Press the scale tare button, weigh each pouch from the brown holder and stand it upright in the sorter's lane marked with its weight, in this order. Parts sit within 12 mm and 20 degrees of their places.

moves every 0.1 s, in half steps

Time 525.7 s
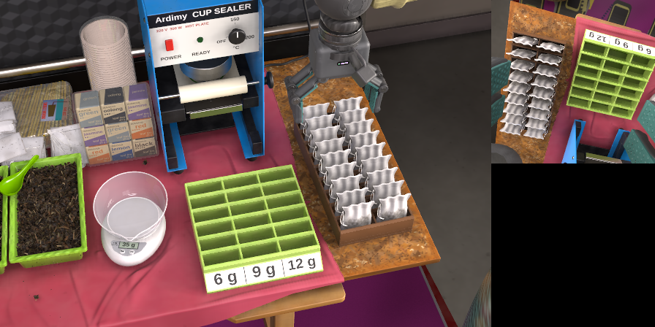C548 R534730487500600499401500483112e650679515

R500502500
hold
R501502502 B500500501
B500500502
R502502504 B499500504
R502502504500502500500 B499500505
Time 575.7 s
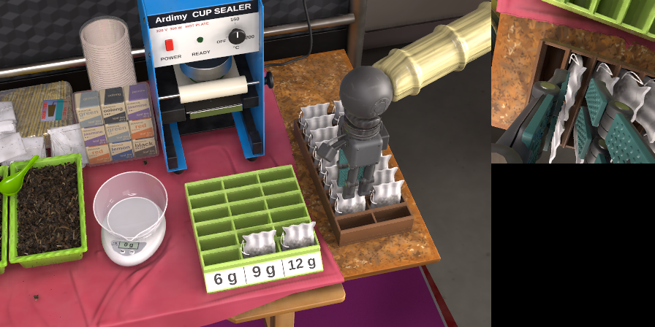C548 R547790497500600500475500597020e653716545

R498516501
R499530503
R499540503
R498538501
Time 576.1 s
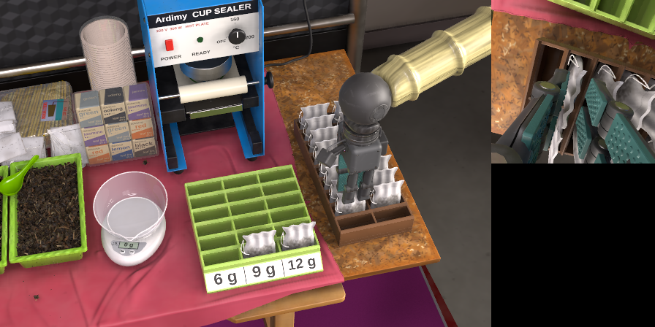C548 R548795497500600500475500597020e652718545

R497532499
R497522499
R498514501
hold
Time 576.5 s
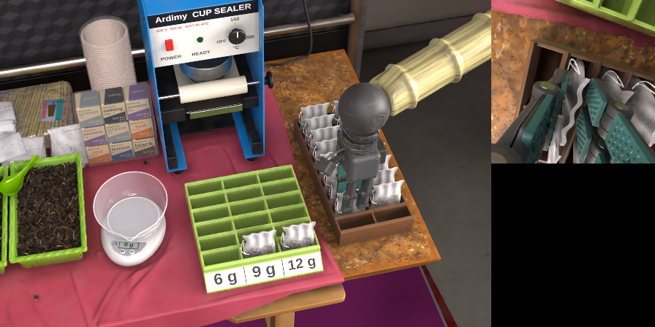C548 R548799497500600500475500597020e652719545

hold
R497502499500500500486
hold
hold
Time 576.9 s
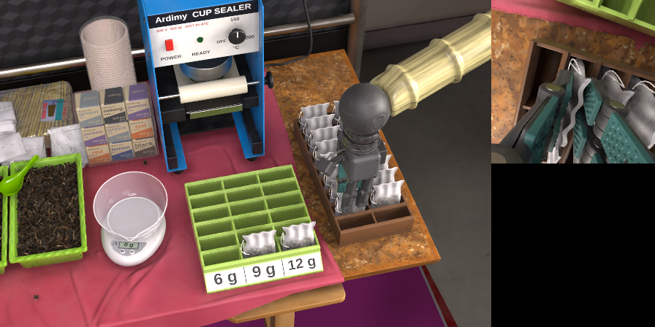C548 R548799497500600500475500597013e652719545

hold
R496500500
R497482499
R497458499e539506498
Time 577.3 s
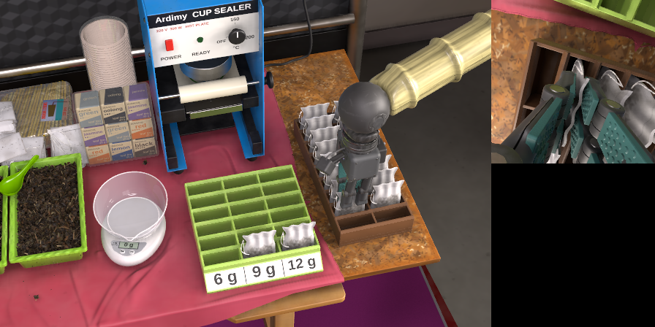C548 R548798497500600500475500597008e652718545

R499430498502500499497e540496495
R497416499e542490494
R496418497499500498500
R492432497
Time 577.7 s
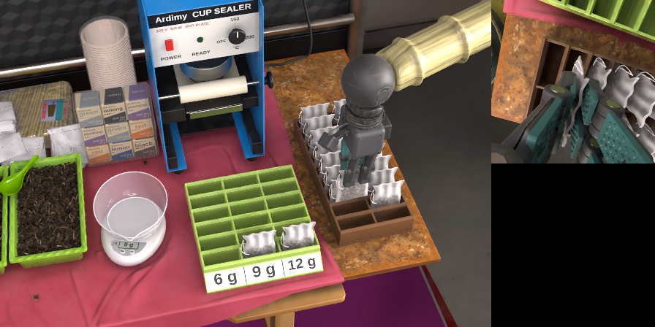C548 R548781497500600500475500597008e654714544

R471450501499502498500
R448464499500504500500
R420480498500508500500
R401492499500510500500
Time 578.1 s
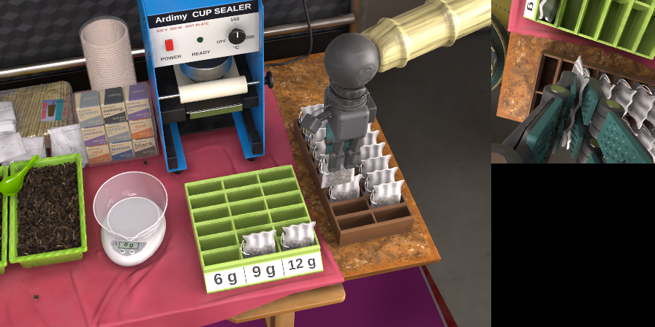C548 R538772497500600499478500598008e645707542

R390498500500510500500
R387502499500510500500e427484488
R389502498501510502500e428490487
R387504499501510502500
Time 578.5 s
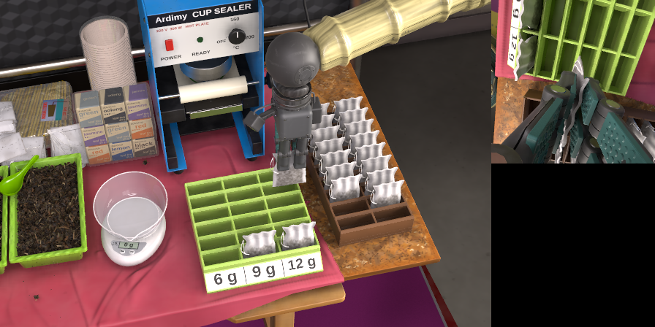C548 R515772497501600499486501599008e623701538

R389502498501510502500
R389504498501510502500
R389504498501510502500
R387504499501510502500
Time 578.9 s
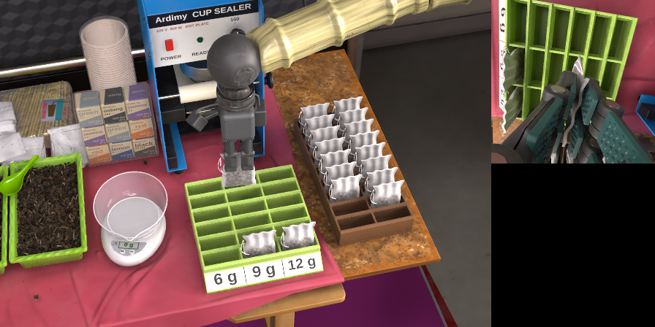C548 R492772497501600500493501600008e601698531

R387504499501510502500
R387504499501510502500
R388504501501510502500
R388504501501510502500
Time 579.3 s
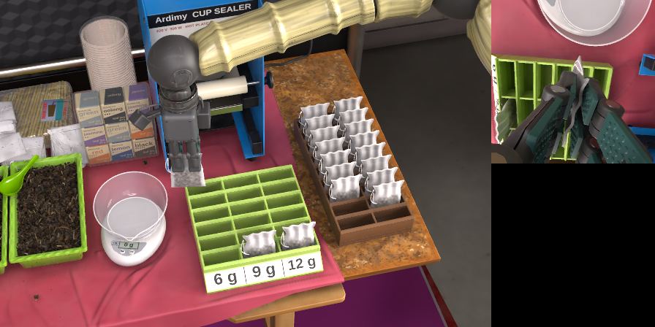C548 R468772497501600499500501600008e580699522

R390510500501508502500
R394516500501508502500
R413530501501508502500
R437542500501506502500
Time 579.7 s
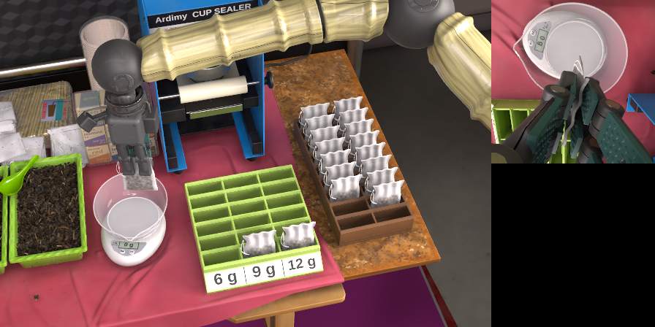C548 R447774497501600499507501600008e562705511

R465542502
R487534505
R500520504
hold
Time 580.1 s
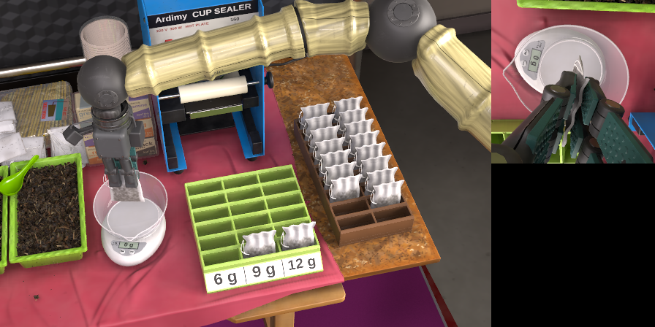C548 R442781496501600500508500600008e559708510

hold
hold
hold
hold
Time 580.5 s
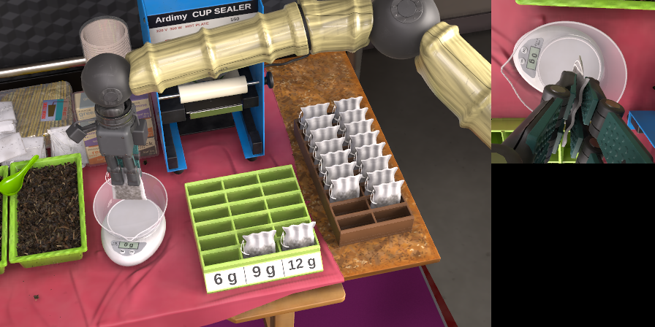C548 R443781497500600499508501600008e561708511

R496506496
hold
hold
hold
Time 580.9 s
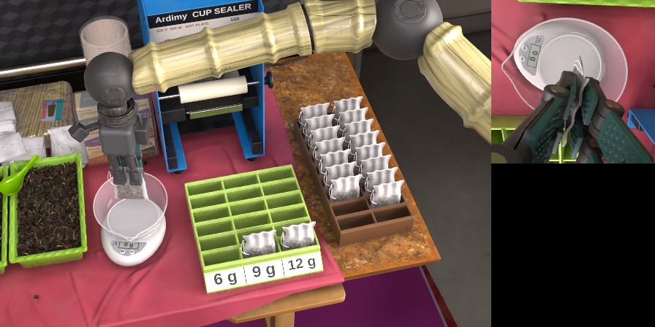C548 R444780497499600499508501600008e559708510

R491524496
R495538498
R499546503
R499544503
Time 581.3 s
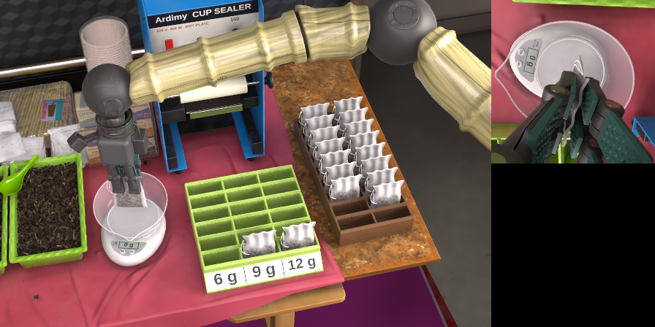C548 R443787497500600500508500600008e558711510

R501536502
R501526502
R501516502
R500508500500500500518
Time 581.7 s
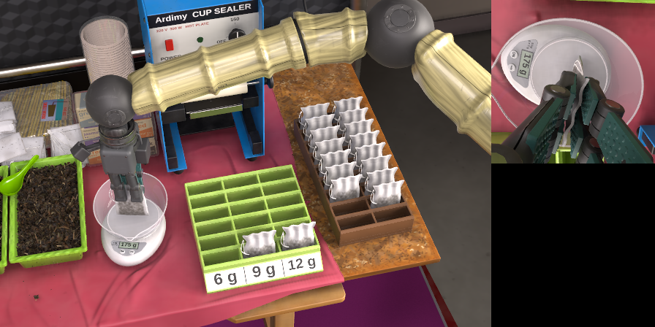C548 R443792497500600500508500600008e559713511

hold
hold
hold
hold
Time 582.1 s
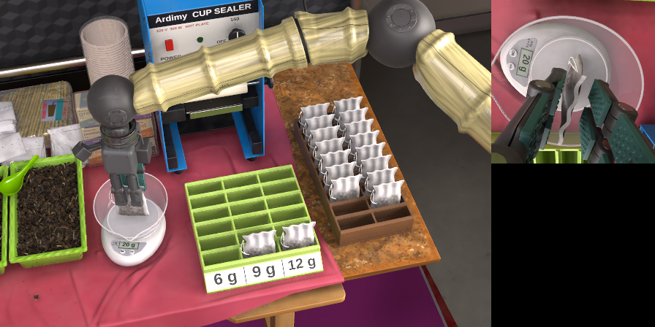C548 R443792497500600500508500600026e559713511

hold
hold
hold
hold
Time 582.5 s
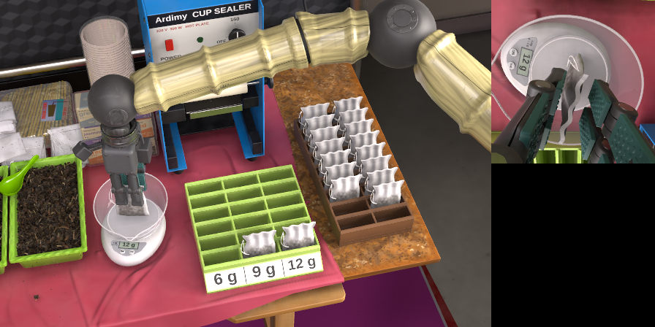C548 R444792497500600499508501600026e558713511

hold
hold
hold
hold
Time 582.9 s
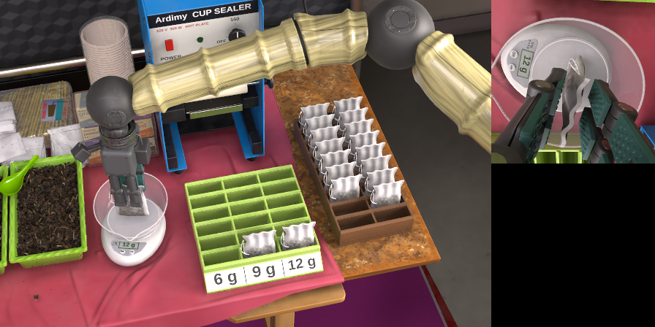C548 R443793497500600500508500600026e557714510

hold
hold
R498502501
R498502501
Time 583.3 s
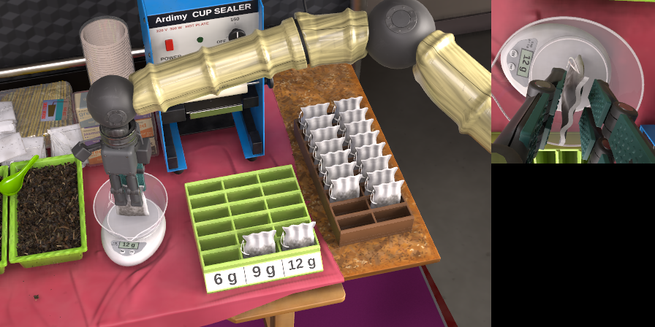C548 R443792497500600500508500600026e558713511

hold
hold
hold
R496504500500500500481
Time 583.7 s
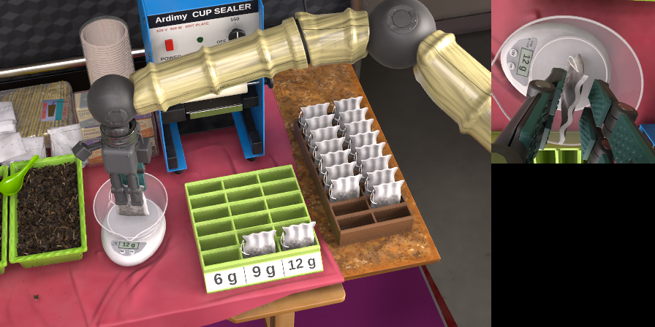C548 R443792497500600500508500600026e557714511

R496504500
hold
hold
R497500499
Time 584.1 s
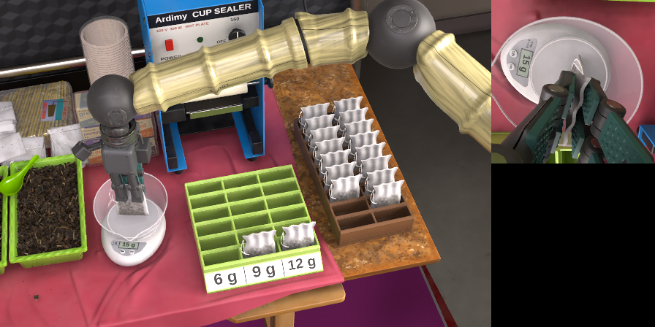C548 R443792497500600499508501600009e558714511

R497484499
R499462498
R506442499502500499497
R519434497502498499500
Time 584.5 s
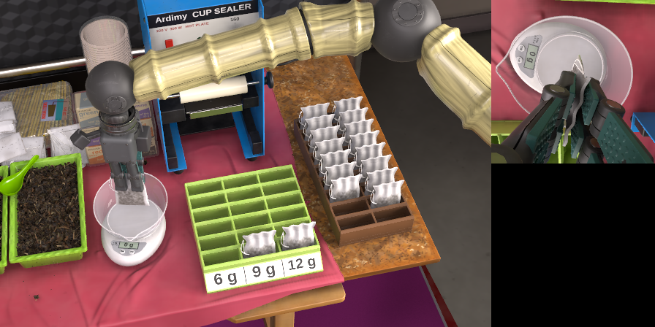C548 R445782497500600500508500600008e559710510

R541442493500494500500
R564460490499492498500
R587478490499490498500
R600492490499490498500e603478562
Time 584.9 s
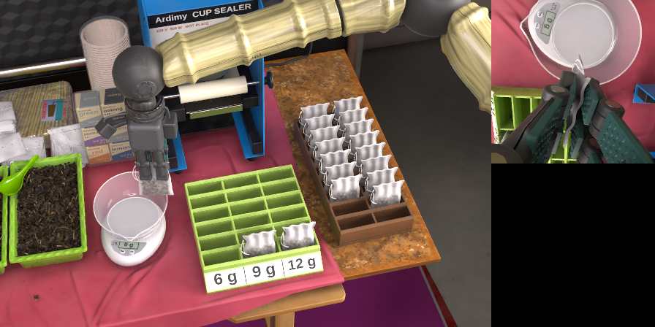C548 R459774494500600500501500600008e571701517

R606500489499488498500
R604504488499488498500
R602506484499488498500
R597508480499488498500
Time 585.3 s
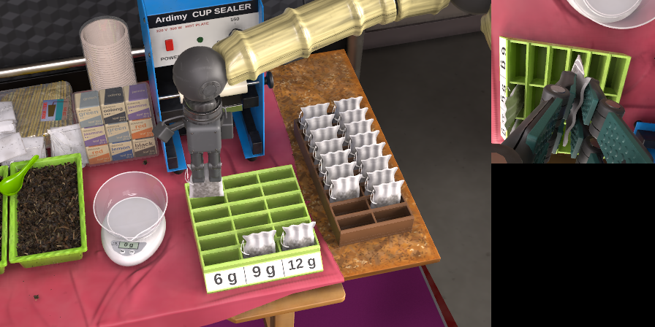C548 R483774492499600500493500600008e590699527

R596508481501488497500
R599506483498488496500
R602504484498490496500
R598506486499490498500
